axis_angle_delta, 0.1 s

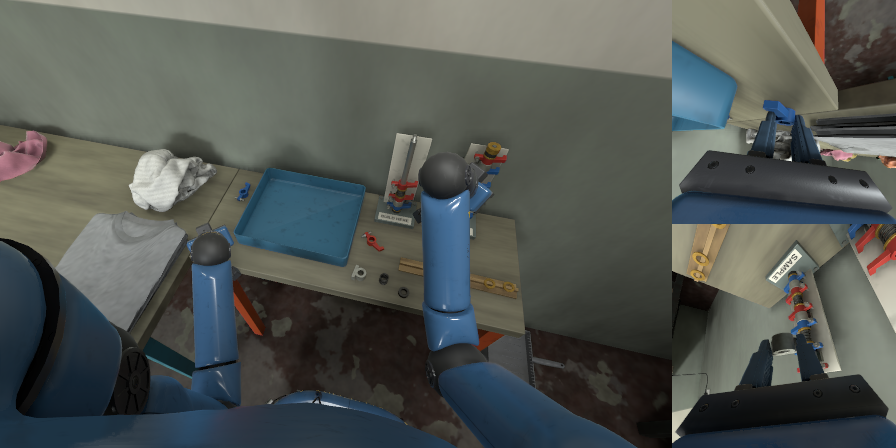R 603 -167 230, 55 -45 -71, 63 77 0, 35. L 468 451 34, 50 50 -71, -70 71 0, 24. Base. Camera 100 17 756, 56 13 -82, 23 -97 0

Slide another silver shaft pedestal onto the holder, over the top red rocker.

right position: -0.3 4.2 4.3; rotation: 0.00 0.00 1.00 11.0; gripper: 2.7
left position: -0.2 0.1 -1.0; rotation: 0.00 0.00 1.00 2.5; gripper: 3.4
base: 0.0 0.0 0.0
